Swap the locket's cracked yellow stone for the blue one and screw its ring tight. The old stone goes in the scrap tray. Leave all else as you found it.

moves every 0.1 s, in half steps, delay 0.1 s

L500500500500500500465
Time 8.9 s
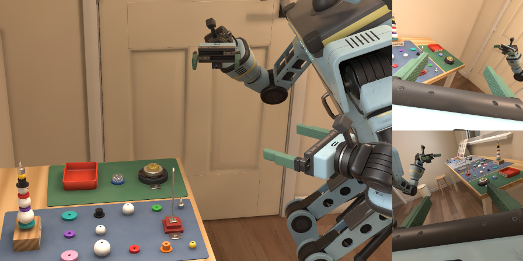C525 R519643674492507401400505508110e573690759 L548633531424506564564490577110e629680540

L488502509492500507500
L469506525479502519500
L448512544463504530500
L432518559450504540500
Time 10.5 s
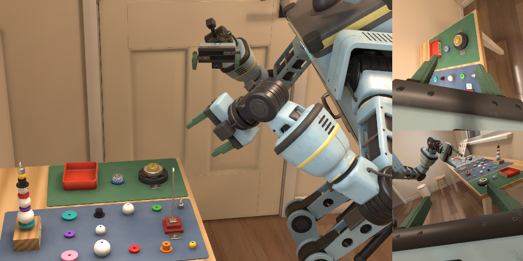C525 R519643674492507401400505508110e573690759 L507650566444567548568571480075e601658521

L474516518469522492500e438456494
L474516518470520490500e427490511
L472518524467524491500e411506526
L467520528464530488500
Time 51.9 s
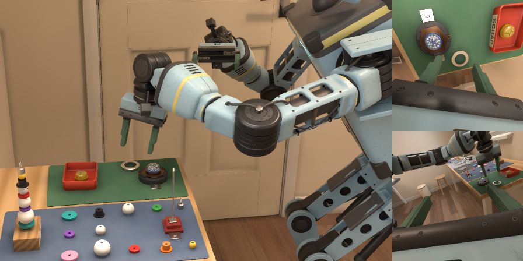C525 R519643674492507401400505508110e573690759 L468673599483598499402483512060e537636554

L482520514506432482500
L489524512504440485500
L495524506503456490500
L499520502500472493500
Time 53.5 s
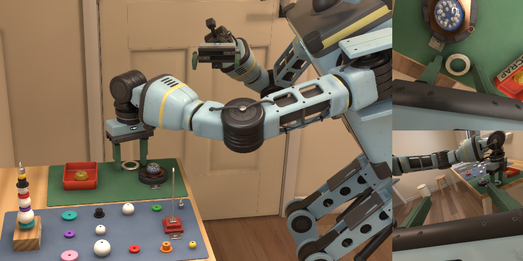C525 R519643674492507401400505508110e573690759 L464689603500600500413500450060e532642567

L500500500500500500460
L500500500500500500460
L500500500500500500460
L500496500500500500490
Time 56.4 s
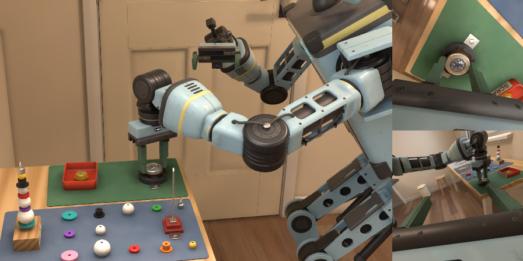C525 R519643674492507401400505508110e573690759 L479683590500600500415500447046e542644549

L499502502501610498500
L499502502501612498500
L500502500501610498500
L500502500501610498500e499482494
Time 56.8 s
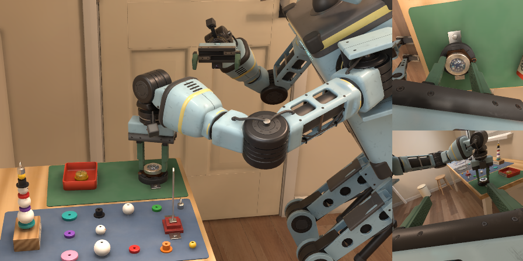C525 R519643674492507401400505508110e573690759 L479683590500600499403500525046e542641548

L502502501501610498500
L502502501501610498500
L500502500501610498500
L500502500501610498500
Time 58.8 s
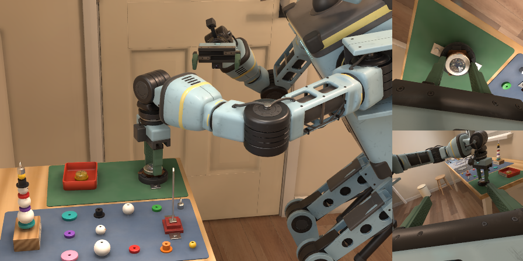C525 R519643674492507401400505508110e573690759 L479683590499600500533500405046e542633545

L500502500500610497500
L500502500498602499500e497488500
L499502502500564500500
hold
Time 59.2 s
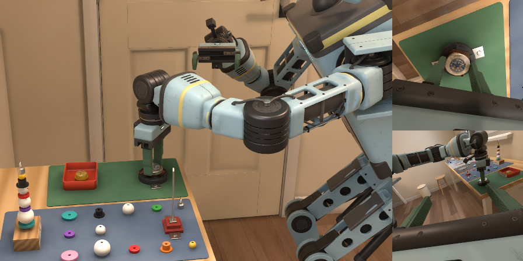C525 R519644674492506401400505508110e573690759 L479683590500600499459499409046e541631545

L499502502500504500500
hold
hold
L500500500500500500500
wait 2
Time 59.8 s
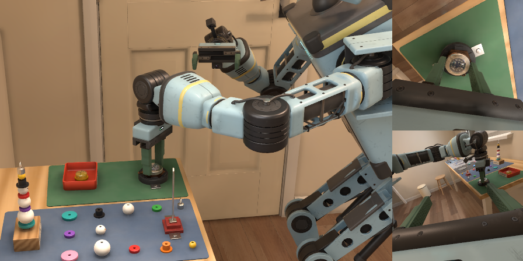C525 R519643674492507401400505508110e573690759 L479683590500600499454499411046e541631545

hold
L500500500500500500510
L500500500500500500508
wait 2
L500500500500496500500
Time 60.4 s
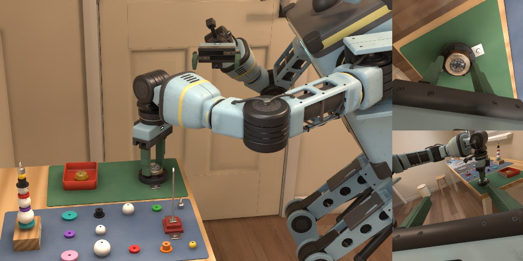C525 R519643674492507401400505508110e573690759 L479684590500600499454499411054e541631545

L499502502502464501500
L499502502502424501500
L500502500500402500500
L500500500499398502500
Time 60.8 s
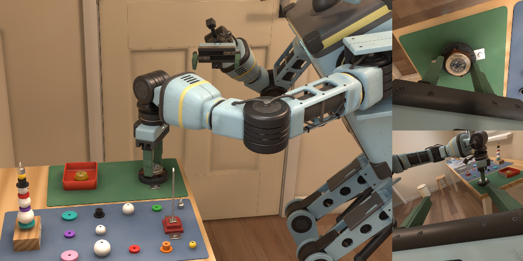C525 R519643674492507401400505508110e573690759 L479684591500600500481500402054e541632545

L500500500499396502500
L501500498500396500500
L500500500500398500500
L500500500499398502500
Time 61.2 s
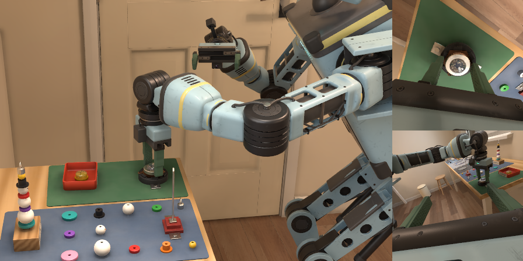C525 R519643674492507401400505508110e573690759 L479684590500600500555500417054e542633545

L500500500499396502500
L500500500500396500500e500500500
L500500500500398500500
L500498500499398502500
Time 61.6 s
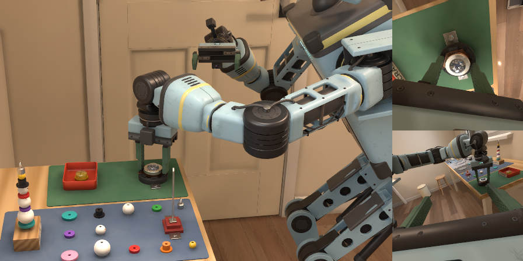C525 R519644674492507401400505508110e573690759 L479684590500600500598500479054e542634546

L500500500499398502500
L500500500499398502500
L500500500500396500500
L500500500499396502500
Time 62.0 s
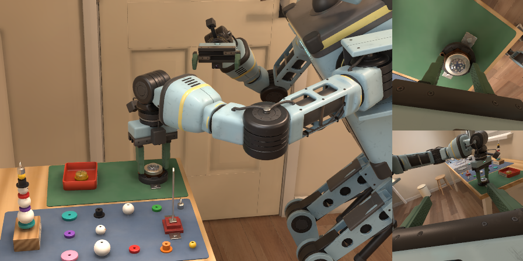C525 R519643674492507401400505508110e573690759 L479684590500600500585500553054e542635546

L500500500499398502500
L500500500499398502500
L500500500500396500500
L500500500500396500500e499500502
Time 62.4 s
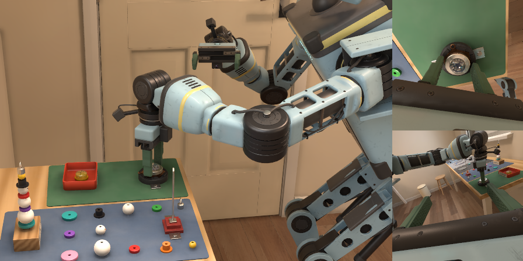C525 R519643674492507401400505508110e573690759 L479684590500600500514500599054e542638547

L500500500499398502500
L500500500499398502500
L500500500499396502500
L499500502499396502500
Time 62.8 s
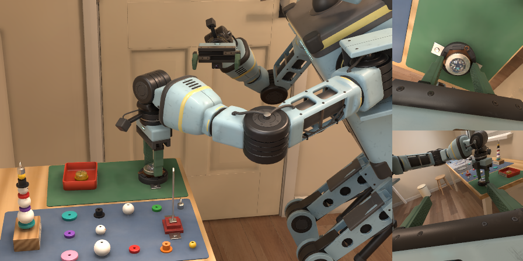C525 R519643674492507401400505508110e573690759 L479684590500600500449500586054e542638547

L502500501500398500500
L500500500500398500500
L500500500499398502500
L500500500499396502500
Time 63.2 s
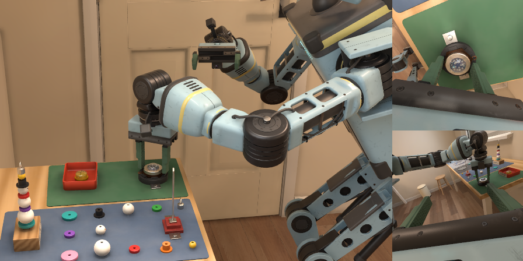C525 R519643674492507401400505508110e573690759 L479684590500600500403500525054e542640547

L500500500500396500500
L500500500500400500500
L500500500500432500500
hold
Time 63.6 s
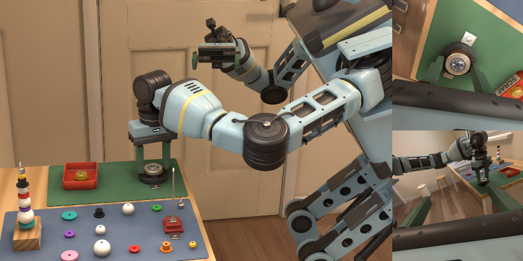C525 R519643674492507401400505508110e573690759 L479684590500600500413500451054e542643548

L500500500500496500500
hold
L500500500500500500460
L500500500500500500460
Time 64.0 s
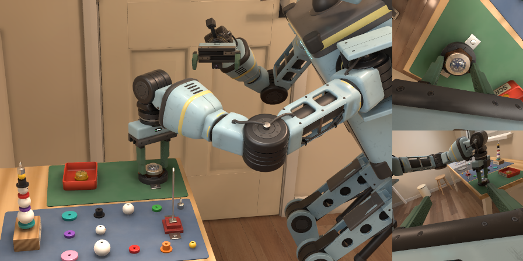C525 R519643674492507401400505508110e573690759 L479683590500600500419500441054e542643548

L500500500500500500460
L500500500500500500490
L500500500500504500490
L500500500500536500490
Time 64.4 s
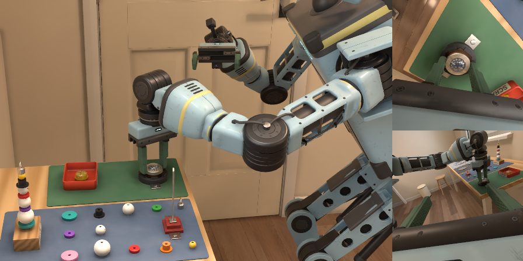C525 R519643674492507401400505508110e573690759 L479683590500600500419500441046e542643548

L500500500500576500500
L500500500500596500500
L500500500501602498500
L500500500501604498500
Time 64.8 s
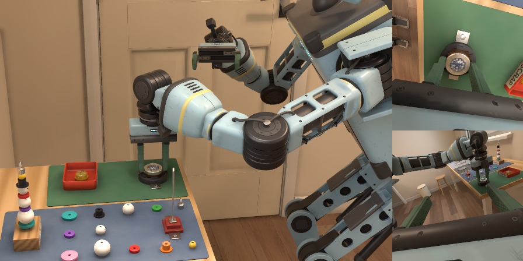C525 R519643674492507401400505508110e573690759 L479683590500600500400500493046e542642548

L500500500500604500500
L500500500500602500500
L500500500501602498500
L500500500501604498500
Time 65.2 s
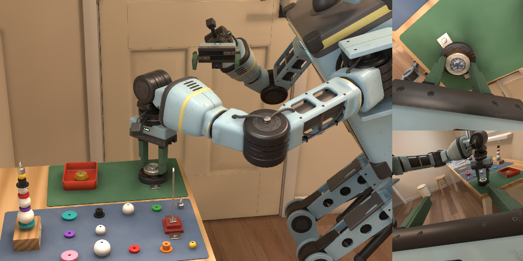C525 R519643674492507401400505508110e573690759 L479683590500600500424500565046e542640547

L500500500500604500500
L500500500500604500500e498484496
L499500502501604498500
L499500502501602498500
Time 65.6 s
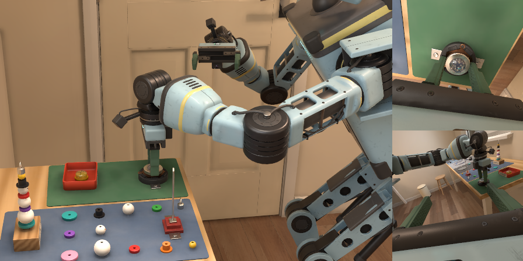C525 R519644674492507401400505508110e573690759 L479684590500600500492500600046e542638546

L499500502501602498500
L499500502501604498500
L499502502503604500500
L499502502503604500500
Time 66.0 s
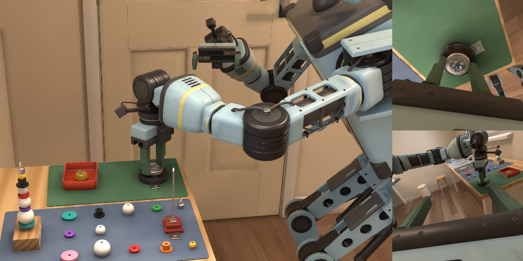C525 R519643674492507401400505508110e573690759 L479684590500600499564501577046e541636546

L499502502501604498500
L499502502501602498500
L500502503501602498500
L502502501501604498500
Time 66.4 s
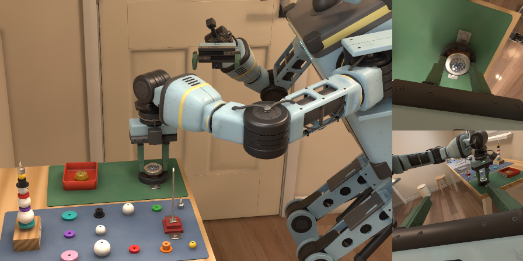C525 R519643674492507401400505508110e573690759 L479683590499600499599501511046e542635546

L502502501501604498500
L502502501501604498500
L502502501500604497500
L502502501500604497500
